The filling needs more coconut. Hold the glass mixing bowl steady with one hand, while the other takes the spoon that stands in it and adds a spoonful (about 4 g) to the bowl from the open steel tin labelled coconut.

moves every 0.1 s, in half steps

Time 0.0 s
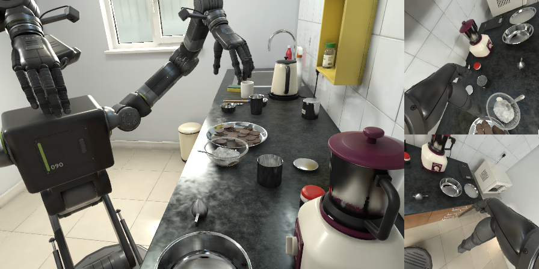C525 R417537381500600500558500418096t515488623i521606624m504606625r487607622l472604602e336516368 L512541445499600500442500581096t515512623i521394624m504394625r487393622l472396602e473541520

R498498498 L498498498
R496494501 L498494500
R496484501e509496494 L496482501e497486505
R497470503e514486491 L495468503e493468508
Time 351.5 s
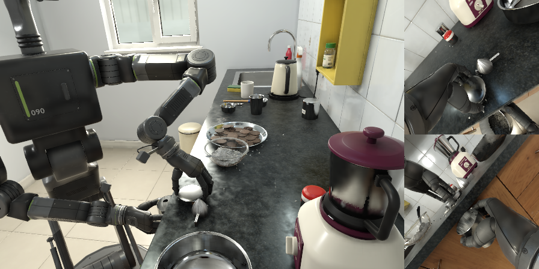C525 R461639413583509555555500416068t515506624i521588625m504589625r488589621l472589609e332620409 L479620407500600501403500526072t514498624i522411625m504411625r487418621l472416609e492540474

L480498529
L484498522
L494492510
L508486500
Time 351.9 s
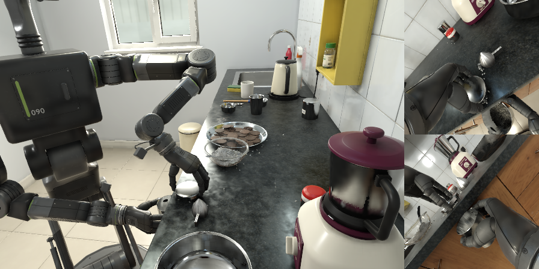C525 R461639414583509555555500416068t515506624i521588625m504589625r488589621l472589609e332620409 L477620410500600501403500526072t514498624i522411625m504411625r487418621l472416609e492541477

L529488494
L547494492
L565498490500500498500
L574496490498500498500
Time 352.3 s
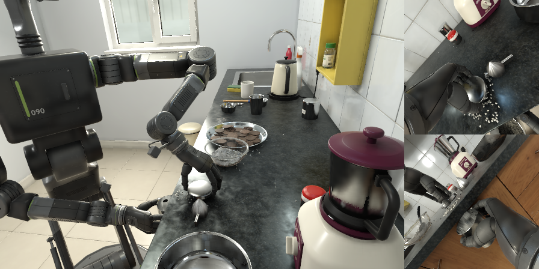C525 R461639414583509555555500416068t515506624i521588625m504589625r488589621l472589609e332620409 L489619409501600501403500526072t514498624i522411625m504411625r487418621l472416609e492539481

L569496487498500498500
L556496486
L531498491498500498500
hold
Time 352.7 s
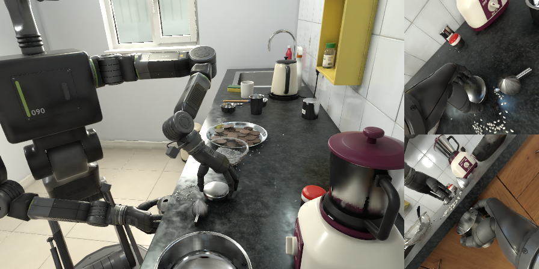C525 R461639413583509555555500416068t515506624i521588625m504589625r488589621l472589609e332620409 L499619407501600500403501526072t514498624i522411625m504411625r487418621l472416609e492539484

hold
hold
hold
hold
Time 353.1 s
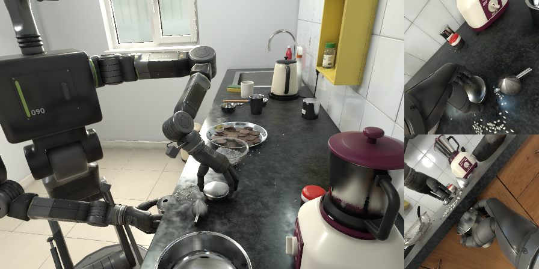C525 R461639414583509555555500416068t515506624i521588625m504589625r488589621l472589609e332620409 L499619407501600499403501526072t514498624i522411625m504411625r487418621l472416609e492539484

hold
hold
L498496498
hold
hold
